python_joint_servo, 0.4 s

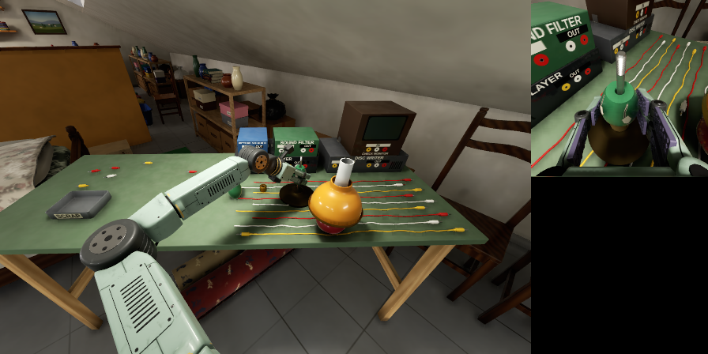R joints -50 88 83 100 83 43 9, 851 -166 881, 45 -68 -57, -83 -56 0, 52. Torso joints 562. Base. Camera 244 -5 1309, 81 -5 -58, -6 -100 0
arm.servo_j([-0.873, 1.544, 1.443, 1.753, 1.445, 0.747, 0.152])
arm.gripper.move(0.052)
torso.move(0.562)
base.move(0.000, 0.000, 0.000)

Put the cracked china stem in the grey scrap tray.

arm.servo_j([-0.846, 1.665, 1.305, 1.688, 1.321, 0.868, 0.141])
arm.gripper.move(0.047)
